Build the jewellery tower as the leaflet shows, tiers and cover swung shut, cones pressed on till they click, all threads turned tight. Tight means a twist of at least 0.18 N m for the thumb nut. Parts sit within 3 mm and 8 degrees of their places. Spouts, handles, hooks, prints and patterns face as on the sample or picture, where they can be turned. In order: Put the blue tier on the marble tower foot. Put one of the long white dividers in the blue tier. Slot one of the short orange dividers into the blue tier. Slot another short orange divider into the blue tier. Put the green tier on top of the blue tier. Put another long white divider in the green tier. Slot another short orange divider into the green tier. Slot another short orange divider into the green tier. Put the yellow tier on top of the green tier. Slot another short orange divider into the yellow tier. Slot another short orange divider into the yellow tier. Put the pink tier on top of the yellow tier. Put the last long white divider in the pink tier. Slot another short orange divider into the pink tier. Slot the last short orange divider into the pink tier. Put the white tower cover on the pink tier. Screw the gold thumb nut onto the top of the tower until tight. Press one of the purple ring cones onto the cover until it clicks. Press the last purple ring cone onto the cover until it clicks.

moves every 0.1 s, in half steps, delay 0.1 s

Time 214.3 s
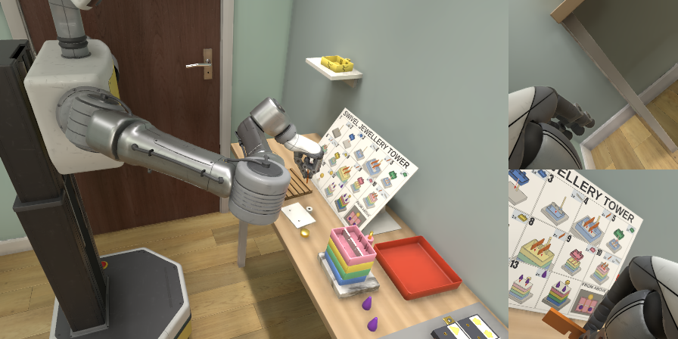C535 R552642451513599495597487480000t517544634i518556636m507548568r489546560e508593371 L415716553511599509404513473104t509510633i525388635m507387635r489387631e308654506

R518488437496540500500t505540476
R519492434496540501500t505540477e497490493
R520496432498540501500t505540477e495474487
R519498430498540501500t505540477e498458490
R518498431498540501500t505540477e497448493 Le500502500
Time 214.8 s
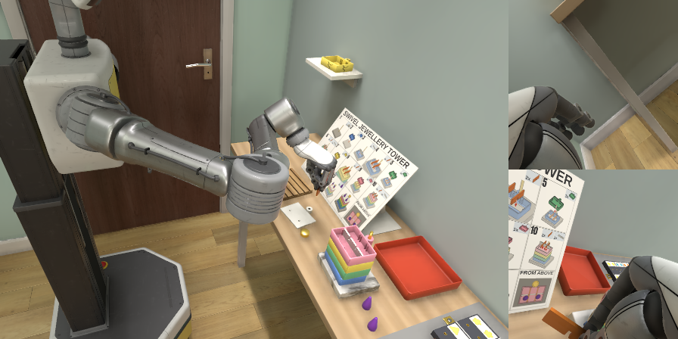C535 R557640434509599490583487446000t517544634i518557636m507548568r489546560e506589367 L415716553511599509404513473104t509510633i525388635m507387635r489387631e308653506

R518498432496540501500t505540477e497446493
R520494432498540501500t504540477e496452495
R518496432498538501500t504540477e495452498
R518498431498538501500t504540477e495458498
R518496432498540501500t504540476e497478499
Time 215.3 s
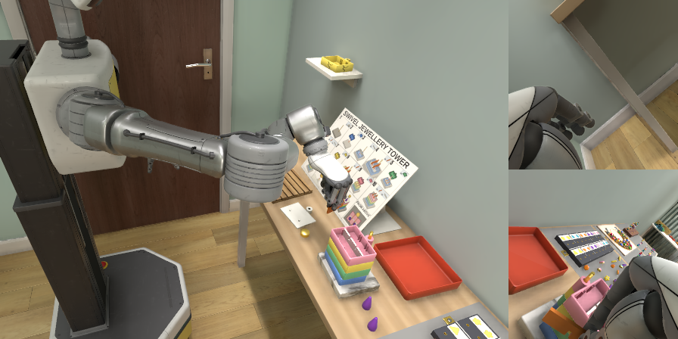C535 R562640415504599486559487420000t517544634i518557636m507548568r489546560e505576365 L415716553511599509404513473104t509510633i525388635m507387635r489387631e308654506

R520496432498540501500t504540476i510456470e498478501
R519498434498536501500t504540477e498484501
R514496449498528501500t504540477e501496504
R507496465498520501500t504540477e501498502
R503498481498512501500t504540477e501500502
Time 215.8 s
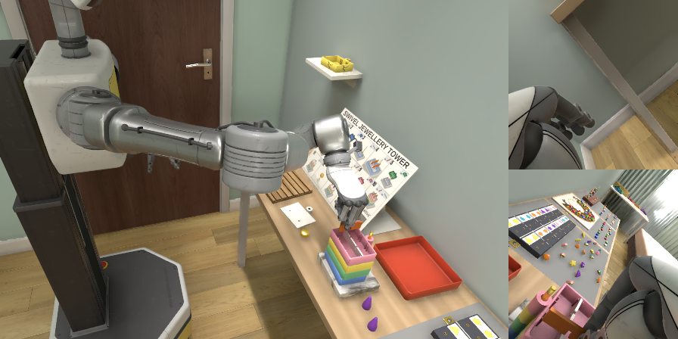C535 R567640398498599485531487406000t517544634i518557636m507548568r489546560e504571365 L415716553511599509404513473104t509510633i525388635m507387635r489387631e308654506

R501498493t504540477
Rt504540477
Rt504540477
R496496501t504540477
Rt504540477
Rt504540477
Rt504540477
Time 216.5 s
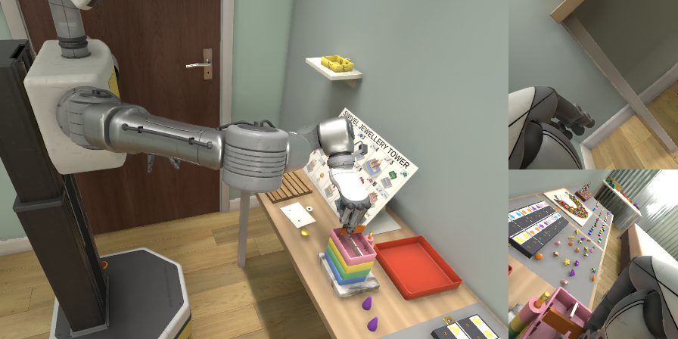C535 R567640397497599485528486405000t517544634i518557636m507548568r489546560e504571365 L415716553511599509404513473104t509510633i525388635m507387635r489387631e308653506

Rt504540477
Rt504540477
Rt504540477
Rt504540477
Rt504540477
Rt504540477
R496500501502502499500t503540477
R496506501502506499500t503540477
R496510501t503540477
R498510501t503540477
R498506501t503539477
R498504501t503539477
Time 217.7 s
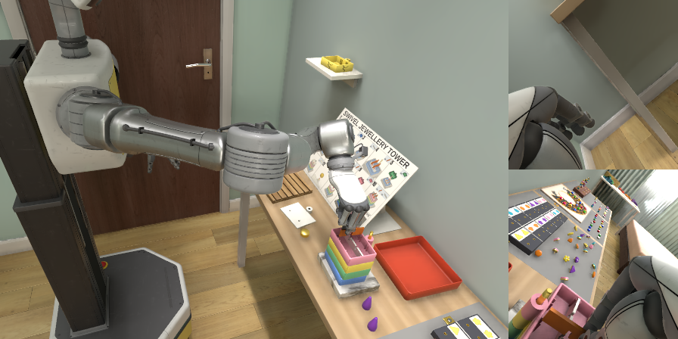C535 R567642397497599485525487404000t517544634i518557636m507548568r489546560e505572365 L415716553511599509404513473104t509510633i525388635m507387635r489387631e308653506

R498506501t503539477
R498510501t503539477
R498514501501500497500t503539477
R496518500503500492500t503539477
R493518499504498490500t503539477
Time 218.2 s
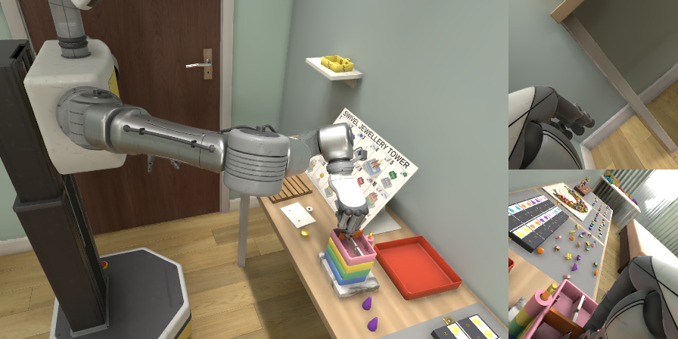C535 R567645397497599486525487404000t517544634i518557636m507548568r489546560e505573366 L415716553511599509404513473104t509510633i525388635m507387635r489387631e308653506

R493516499503498490500t503539477i510455469
R496510500501498493500t503539477
Rt503539477
R496498501t503539478
Rt503539478
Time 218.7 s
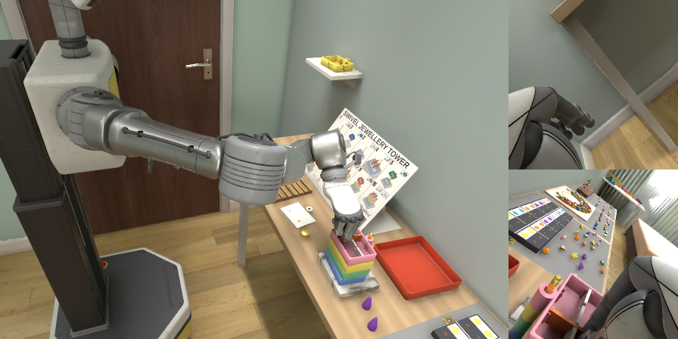C535 R567649397504599488526487404000t517544634i518557636m507548568r489546560e504575363 L415716553511599509404513473104t509510633i525388635m507387635r489387631e308653506

Rt503539478
Rt501521491i505475488
Rt500500499i500499500
Rt500499500i500501500
R498498501i500501500
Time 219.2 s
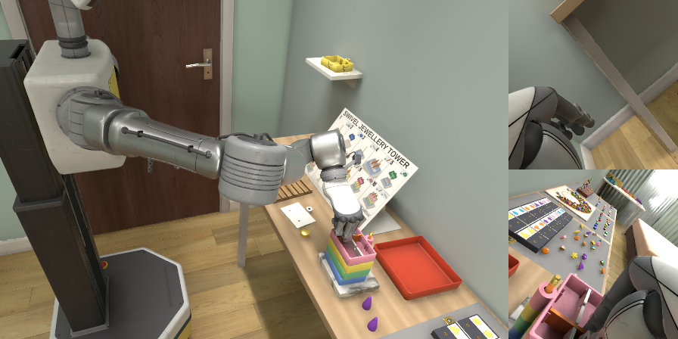C535 R567649396504599488526487404000t517543634i518557636m507548568r489546560e504575363 L415716553511599509404513473104t509510633i525388635m507387635r489387631e308653506

hold
Rt500500499i500501500
Rt500496499i500505499m500500501r500500501
Rt499494500i499507499m500500502r500498505
Rm500499508r500499506
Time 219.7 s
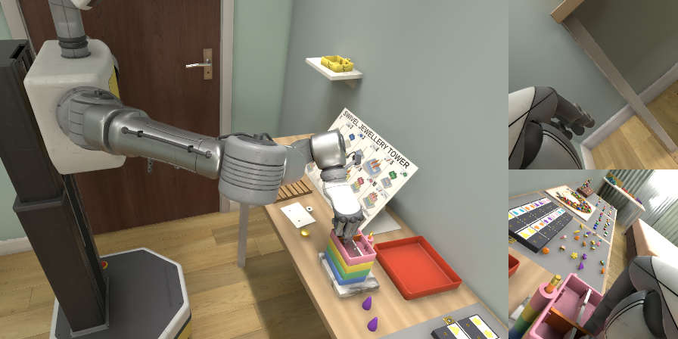C535 R567649396504599488526487404000t517540633i518560636m507548568r489546560e504575363 L415716553511599509404513473104t509510633i525388635m507387635r489387631e308653506

Rt499498501i499503500m500499505r500499506
R498486501t500500501m500499508r500499506
R498464501i500499500m500500506
R493454516500492500500r500499503
R483458539500480500500
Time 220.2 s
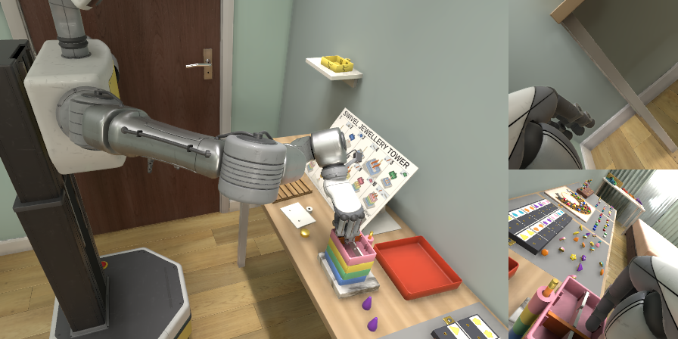C535 R567646397504599488526488404004t516536634i517565635m507547578r489544570e503574362 L415716553511599509404513473104t509510633i525388635m507387635r489387631e308653506

R477476561498470501500r500500501e504484509
R476496570498464501500e509494516
R475512572500462500500e509502516
R474518575500462500500
R474518575500462500500
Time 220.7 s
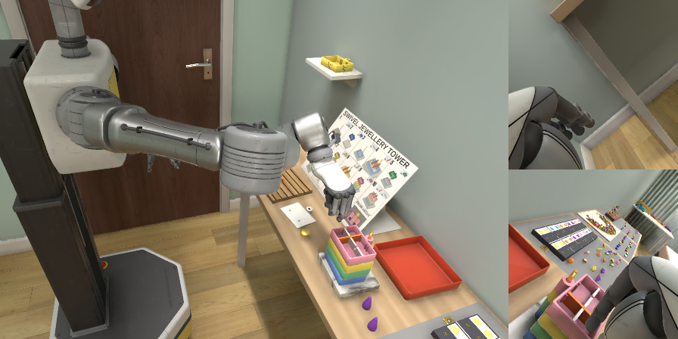C535 R562642411507599489550487415004t516536635i517565635m507547580r489544571e504571364 L415716553511599509404513473104t509510633i525388635m507387635r489387631e308654506

R475518572500464500500
R473520573502462499500
R473520573502462499500e512510519
R473520573500462500500e513510523
R475520572500462500500e513512527
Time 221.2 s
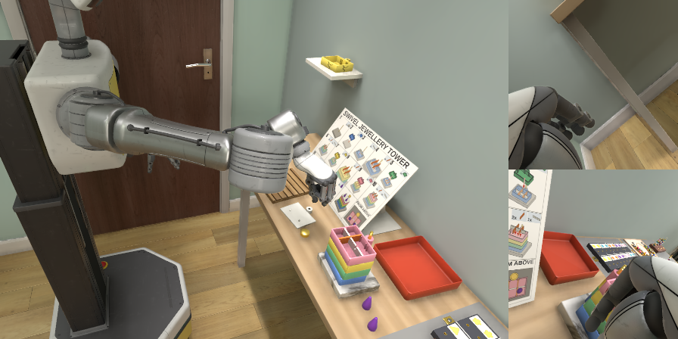C535 R556648431511599492577486437004t516536635i517565635m507547580r489544571e507575370 L415716553511599509404513473104t509510633i525388635m507387635r489387631e308654506

R475520572501462502500
R475518572503462501500
R474518571502462499500
R474520571500462500500e512514525
R475520572500462500500e513512527
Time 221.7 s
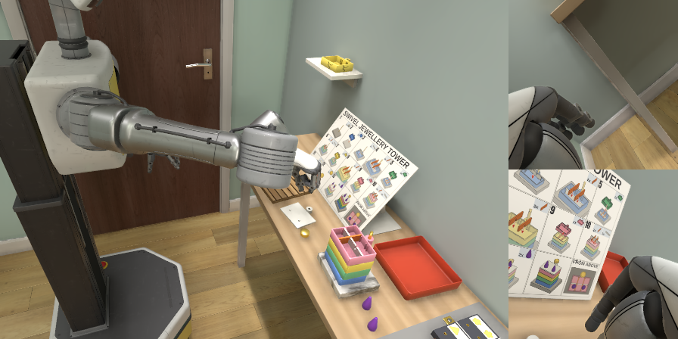C535 R550653451513599495594487468004t516536635i517565635m507547580r489544571e511579377 L415716553511599509404513473104t509510633i525388635m507387635r489387631e308654506

R475518572502462499500e510512530
R474520571502462499500
R475518572502462499500
R475518572502462499500
R477520572502462499500e509516533
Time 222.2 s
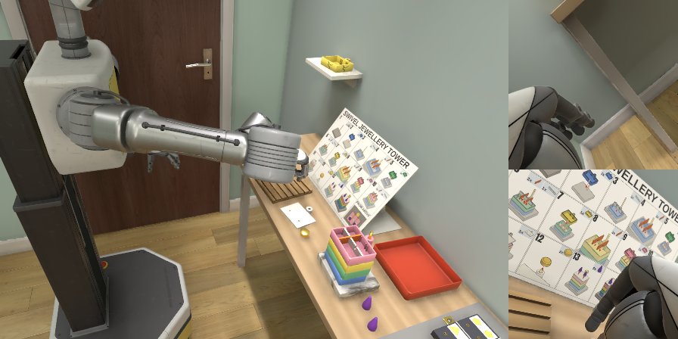C535 R544659471514599500599486502004t516536635i517565635m507547580r489544571e514583386 L415716553511599509404513473104t509510633i525388635m507387635r489387631e308654506

R476520570500462500500e508508536
R476518570500462500500
R481516559502468499500
R485512545503476501500
R491506527503484501500
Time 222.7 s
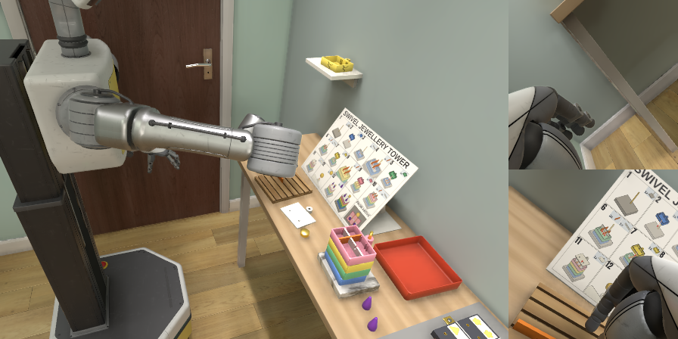C535 R538664489513599504593486535004t516536635i517565635m507547580r489544571e516587395 L415716553511599509404513473104t509510633i525388635m507387635r489387631e308653506

R496502510
R497500503502498499500
hold
hold
hold
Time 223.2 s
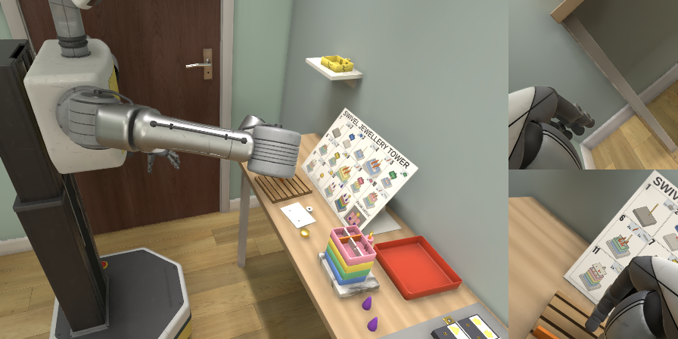C535 R537666493513599506590486542004t516536635i517565635m507547580r489544571e516588396 L415716553511599509404513473104t509510633i525388635m507387635r489387631e308653506

hold
hold
R499498496
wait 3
R499510498
R497520499
R497528499e500512506
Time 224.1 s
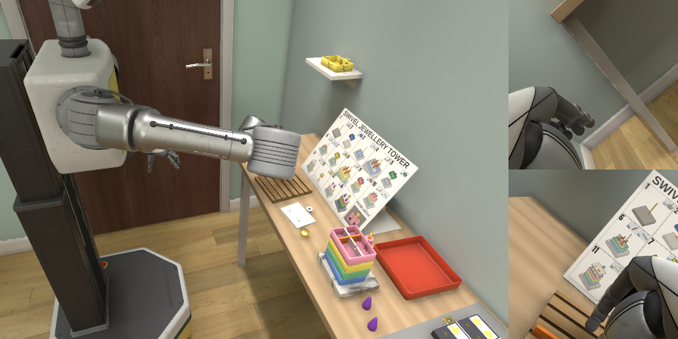C535 R537666493513599506590486542004t516536635i517565635m507547580r489544571e516589396 L415716553511599509404513473104t509510633i525388635m507387635r489387631e308653506

R498528501e500512506
R498526501
R497524499
R497514499
hold
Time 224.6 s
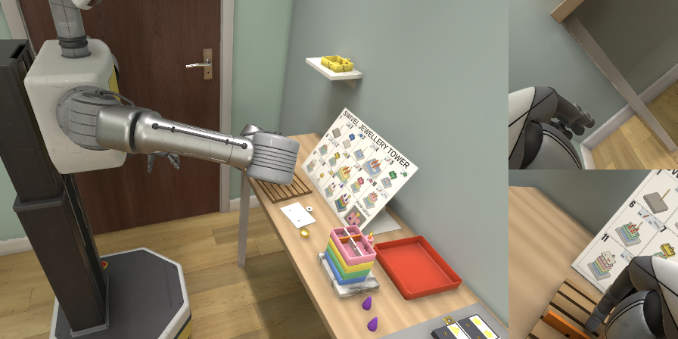C535 R537674493513599506590486542004t516536635i517565635m507547580r489544571e516593397 L415716553511599509404513473104t509510633i525388635m507387635r489387631e308653506

hold
Rt500502500
Rt501506500i500496501
R499498498
Rt501506500i501495500
Rt501505500i501494500
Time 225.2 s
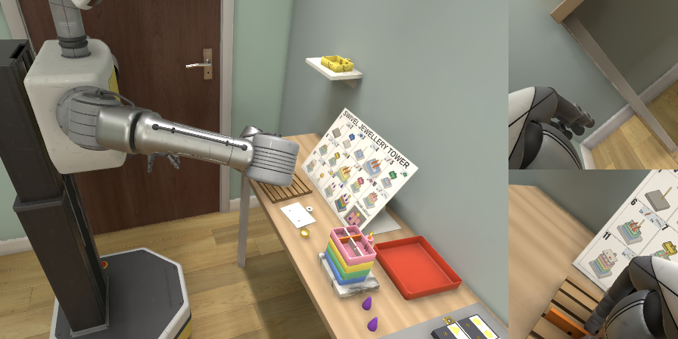C535 R537675493513599506590486542000t517541635i517562636m507547580r489544571e516594397 L415716553511599509404513473104t509510633i525388635m507387635r489387631e308653506

Rt500504498i501494498
Rt502519492i504478491m500500498r500500498
Rt504534481i507464478m500500496r500500497
Rt506544474i509460472r500500497
R498484501t506542475m500500497r500500497
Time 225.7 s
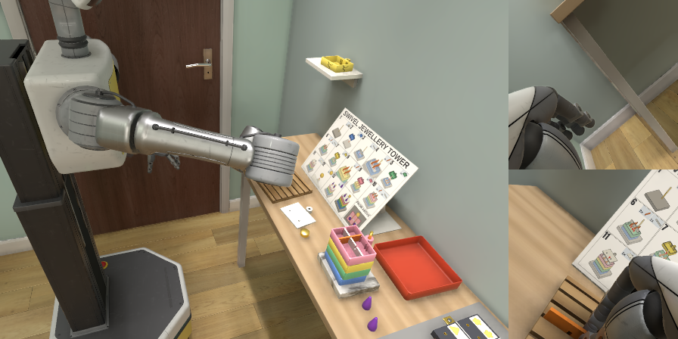C535 R537675493513599506590486542000t518544634i518557635m507547577r489544569e516594397 L415716553511599509404513473104t509510633i525388635m507387635r489387631e308653506

R499466498t505541476i509459473m500500497r500500497
R500442489500506500500t505540476i509458472m500500497r500500497
R499426477498514501500t505540477m500500497r500500497e500448485
R499420455497524499500t505539477m500500497r500501497e499440477
R503424436497534499500t505539477m500500497r500501497e494444470
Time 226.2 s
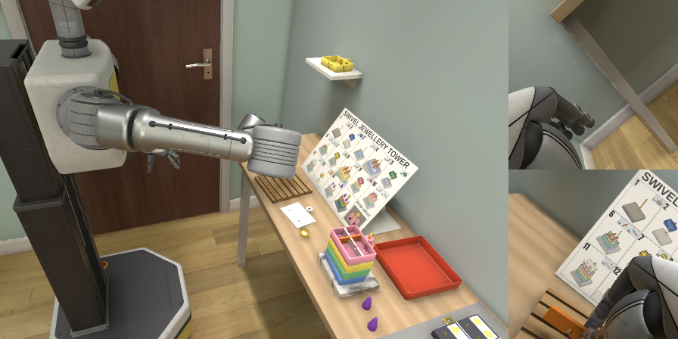C535 R537662489513599505592486535000t518547633i518559636m507548572r489544564e516587395 L415716553511599509404513473104t509510633i525388635m507387635r489387631e308653506

R506432429498538501500t505538478i510456471m500500497r500501497e491454467
R507440426498540501500t505537478m500501497r500501498e490456470
R508450424496540500500t505537478e490462470
R512456422496542500500t504537478r500502499e489468472
R516466421496542500500t504537478e489474466
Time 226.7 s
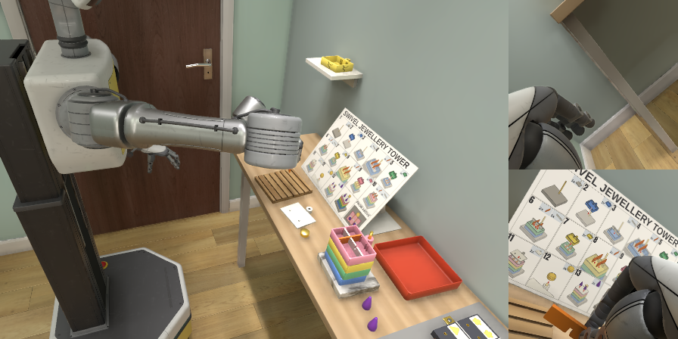C535 R539646470514599499599486502000t518547633i517560636m507549568r489546561e513574385 L415716553511599509404513473104t509510633i525388635m507387635r489387631e308653506

R517474418498540501500t504537478i510455470e486478469
R521480416498540501500t504537478
R524484413496542500500t504537478
R524492413496540500500t504537478
R525494412496540501500t504537478e483492464
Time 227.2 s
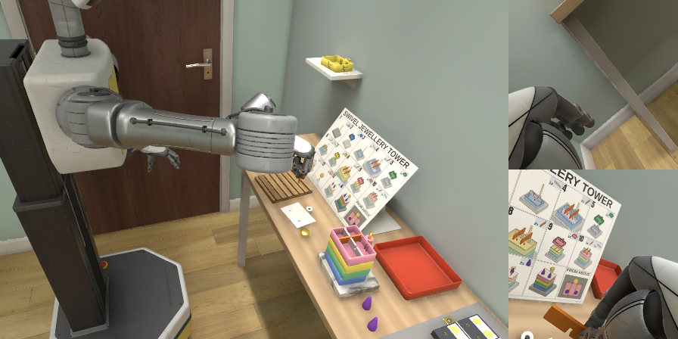C535 R545640448512599493593486466000t518547633i518560636m507549568r489547560e509569376 L415716553511599509404513473104t509510633i525388635m507387635r489387631e308653506

R529496411498540501500t504537478e482490466
R530496413498540501500t504537478e484492470
R530498413496540501500t504537478e486494475
R532498414496540500500t504537478
R535498415497540499500t504537479
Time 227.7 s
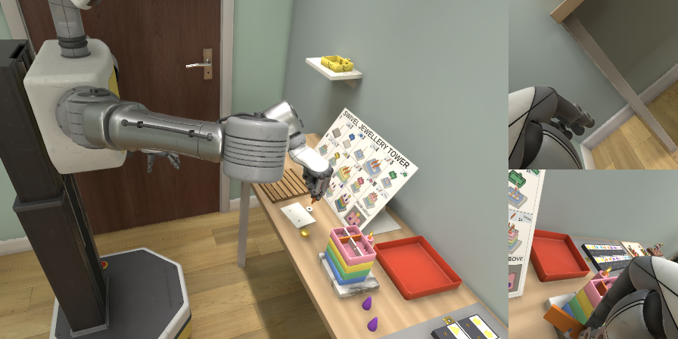C535 R552640424507599488575487435000t518547633i518560636m507549568r489547560e504567366 L415716553511599509404513473104t509510633i525388635m507387635r489387631e308653506

R536498417498540501500t504537479
R537498419498540501500t504537478
R538498418498538501500t504537478e495498493
R541496419498538501500t504536478
R541496424498538501500t504536478
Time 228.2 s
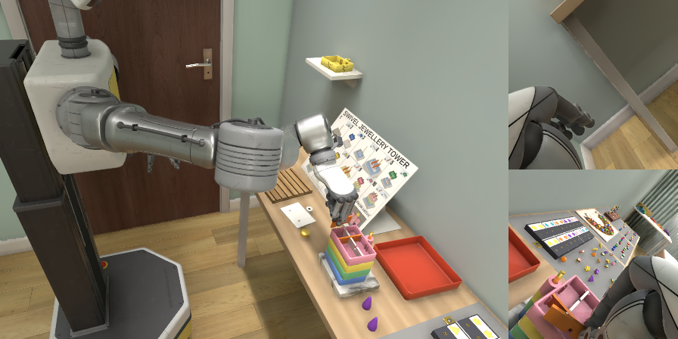C535 R563640401501599486547487412000t518547633i518560636m507549568r489547560e502568361 L415716553511599509404513473104t509510633i525388635m507387635r489387631e308654506

R532498440497530499500t504536478i510455469
R522498459497520499500t503536479
R511496478497510499500t503536479i510454469
R503496492t503536479
Rt503536479
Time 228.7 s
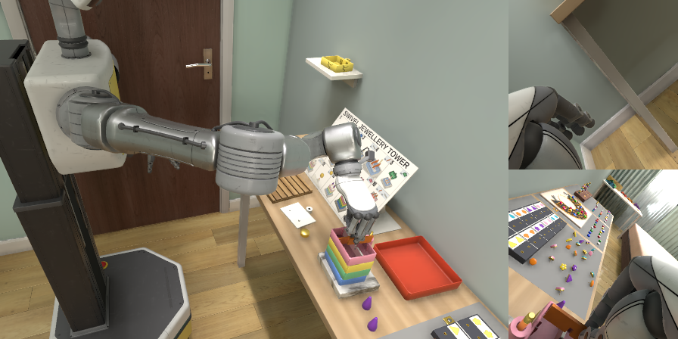C535 R570640389497599485528486405000t518547633i518560636m507549568r489547560e502569362 L415716553511599509404513473104t509510633i525388635m507387635r489387631e308654506

R496498501500500500500t503535479
Rt503535479
Rt503535480
Rt503535480
Rt503535480
Rt503535480
R497496503t503535480
Rt503535480
Rt503535480
Rt503535480
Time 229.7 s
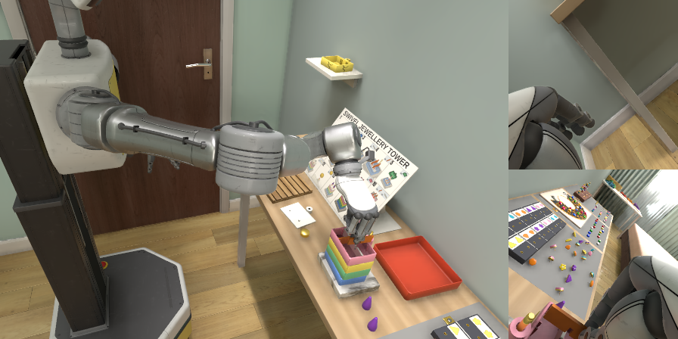C535 R569640389497599485528486405000t518547633i518560636m507549568r489547560e502569362 L415716553511599509404513473104t509510633i525388635m507387635r489387631e308654506

Rt503535480
R497500503497500499500t503535480i510454468
R494504507495500498500t503535480
R492506507494500500500t503535480
R493504505t502535480
R496504501t502535480
R498506501t502535480
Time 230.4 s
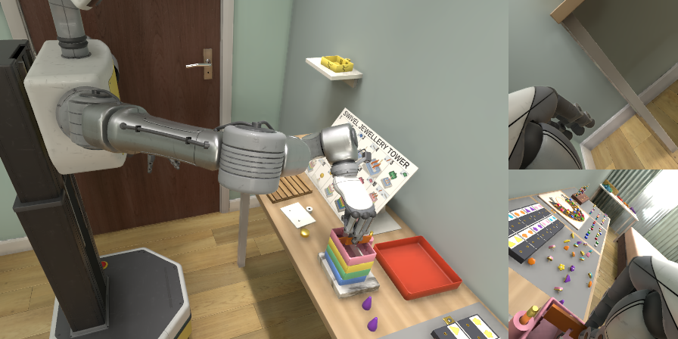C535 R569641390497598481528483405000t518547633i518560636m507549568r489547560e503570363 L415716553511599509404513473104t509510633i525388635m507387635r489387631e308654506

R498506501t502535480
R498504501t502535480
R499506503t502535480
R499510503t502535480i510453468
R498514501500500496500t502535480
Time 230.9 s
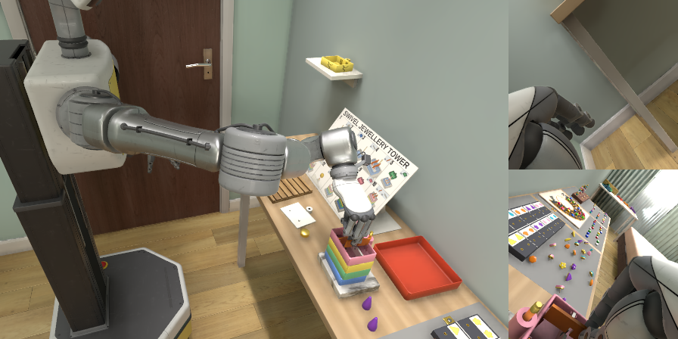C535 R569644390497598482528483405000t518547633i518560636m507549568r489547560e503571363 L415716553511599509404513473104t509510633i525388635m507387635r489387631e308654506

R496518500503498490500t502534480e498504494
R493520499504498490500t502534481
R495516498503498490500t502534481
R496510500502498495500t502534481
R498502501501498497500t502534481
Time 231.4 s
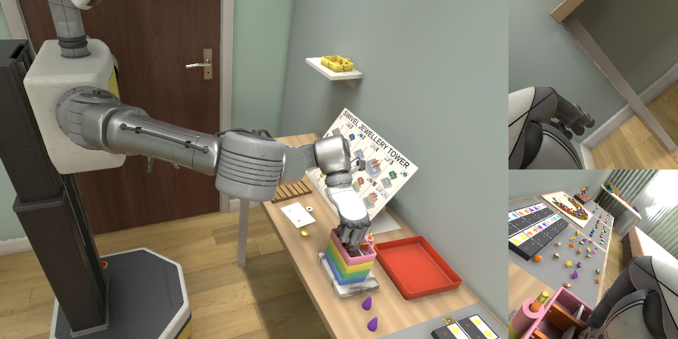C535 R569649390504599483528483405000t518547633i518560636m507549568r489547560e502573361 L415716553511599509404513473104t509510633i525388635m507387635r489387631e308653506

Rt502534481
Rt502534481
Rt502534481
Rt501518492i505473488
Rt500501500i500499500
Rt500499500i500501500
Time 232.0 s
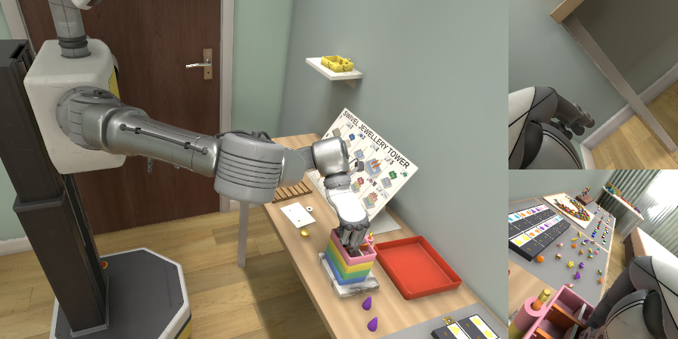C535 R569649389505599484528483406000t518547633i518560636m507549568r489547560e502573361 L415716553511599509404513473104t509510633i525388635m507387635r489387631e308653506

hold
Rt500500499i500500499
Rt500500499i500500499
Rt499496499i499504499m500500501
Rt499492501m500500502r500498505
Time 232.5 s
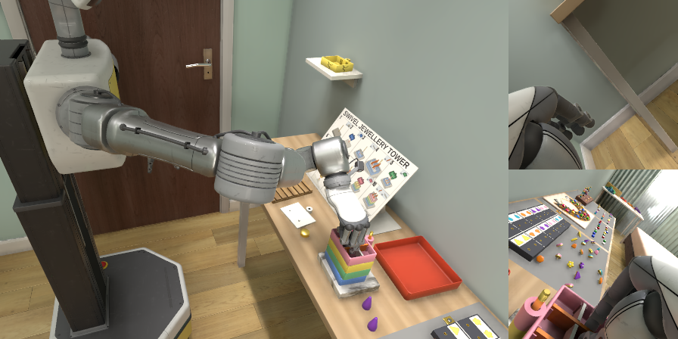C535 R569649390505599484528483406000t518544633i517563636m507549568r489547560e502573361 L415716553511599509404513473104t509510633i525388635m507387635r489387631e308653506

Rt499492501m500499507
Rt499495501i500500501m500499505r500499506
R496486501m499499507r500499506
R496464501t500499501i500498500m499500506r500499505
R488454507500492500500r500498504
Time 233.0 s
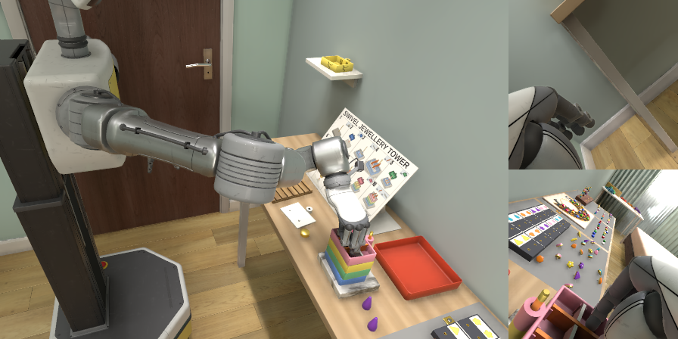C535 R569649389505599484528483406003t516537634i517566636m507547575r489545567e502573361 L415716553511599509404513473104t509510633i525388635m507387635r489387631e308653506

R471458518502478499500r500499502
R456474524503468501500m500500501
R451494528503464501500
R452512530503462503500
R455520533503462503500m500500501e480494476
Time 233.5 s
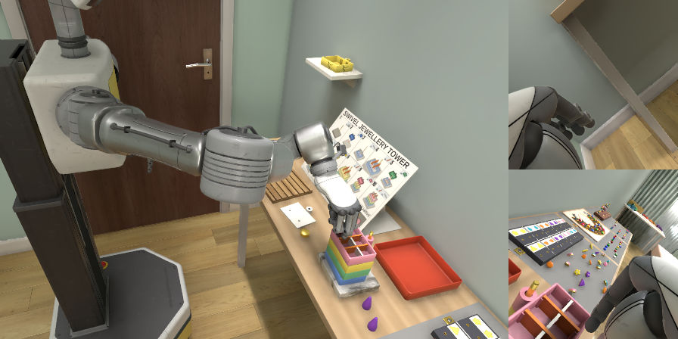C535 R561641394508599486547484413003t516536635i517564635m507547580r489543571e497568354 L415716553511599509404513473104t509510633i525388635m507387635r489387631e308653506

R460520535503462503500
R464520538503462503500
R466520539503462503500
R469522542503462503500
R471522546503462503500
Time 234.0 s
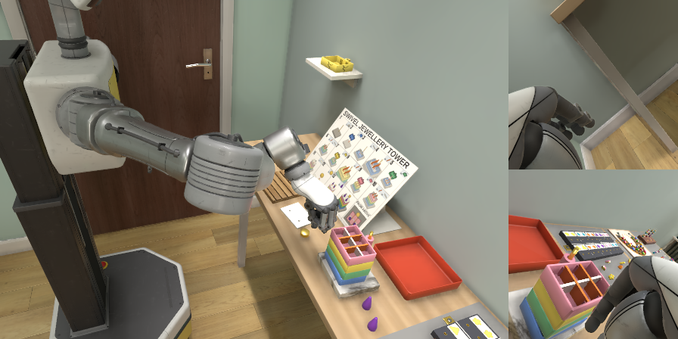C535 R551647404509599492575488435003t516536635i517564636m507547580r489543571e493569349 L415716553511599509404513473104t509510633i525388635m507387635r489387631e308654506

R474522547503462503500
R476522548503462501500
R479522549501462504500
R481522550501460504500e506508504
R486522551501460504500e507506508
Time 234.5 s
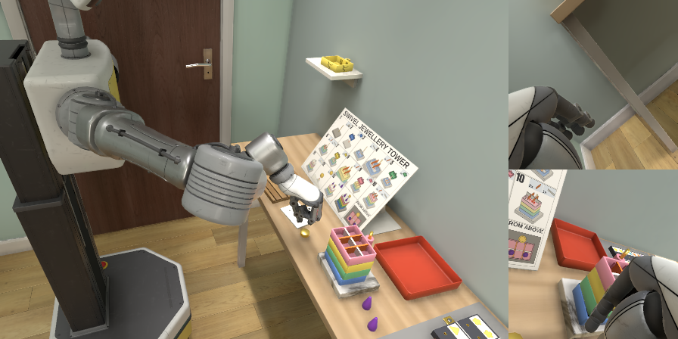C535 R545653417508600496593491465003t516536635i517564635m507547580r489543571e493572348 L415716553511599509404513473104t509510633i525388635m507387635r489387631e308654506

R490522551501462504500e509510505
R492522550501462504500e509514512
R495520552503462503500e510512513
R499520552501462502500
R503520551501462502500
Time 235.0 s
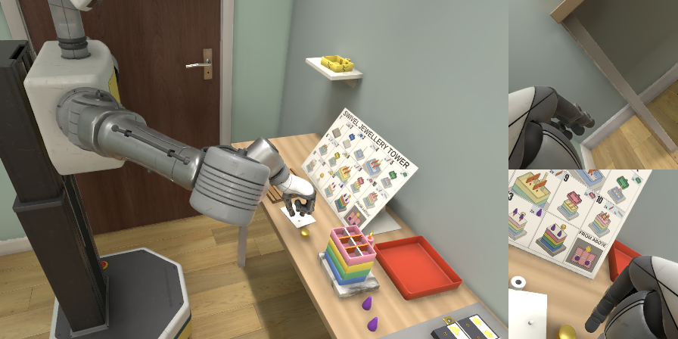C535 R543660431506600499600494500003t516536635i517564635m507547580r489543571e495575351 L415716553511599509404513473104t509510633i525388635m507387635r489387631e308654506

R505520552501462504500
R507518551501462504500
R510518552501462502500
R510516546501468502500
R507510534501476502500e514498520
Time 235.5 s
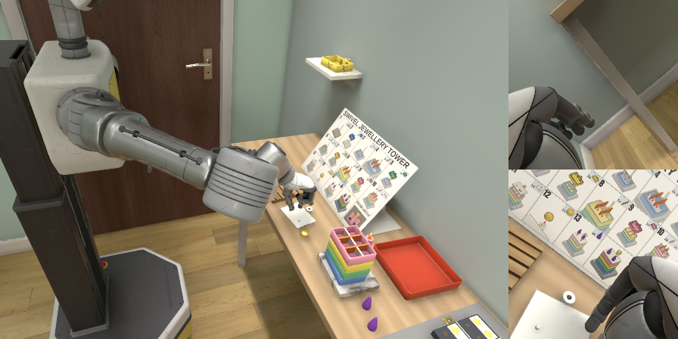C535 R544666444503600501594497535003t516536635i517564635m507547580r489543571e500578356 L415716553511599509404513473104t509510633i525388635m507387635r489387631e308654506

R506504521500486500500
R502502510500494500500
R499502503500498500500
hold
hold
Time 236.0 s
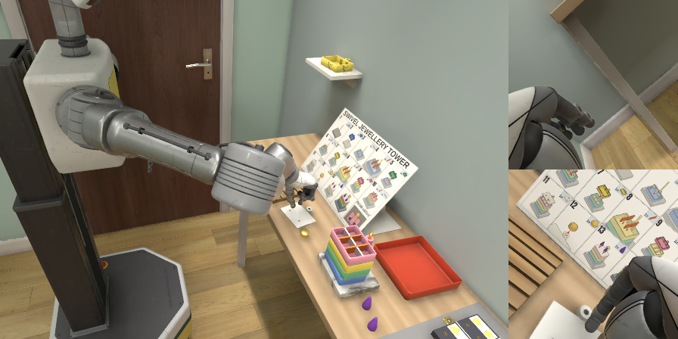C535 R546668450502600501588498547003t516536635i517564636m507547580r489543571e502578360 L415716553511599509404513473104t509510633i525388635m507387635r489387631e308653506

Rt500499500i500503500
Rt498489502i500514503m499501512
Rt495473502i503530503m499511533
Rt494461500i506538501m498540550
Rt495465497i505532497m500556542
Rt497478496i506520496m501548520
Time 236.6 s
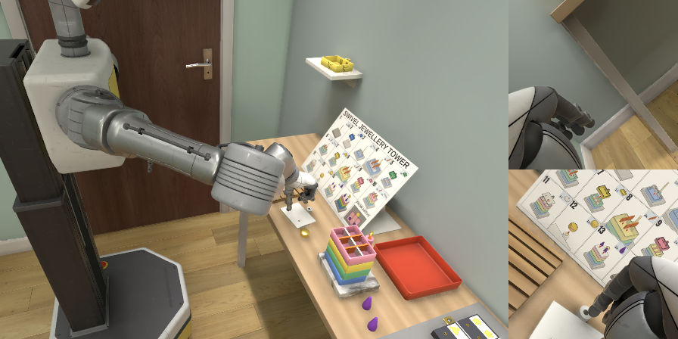C535 R546668450502600501588498547047t512512637i519593639m505558615r489543571e502578360 L415716553511599509404513473104t509510633i525388635m507387635r489387631e308653506

Rm502531504
hold
hold
R509506505
R517516510
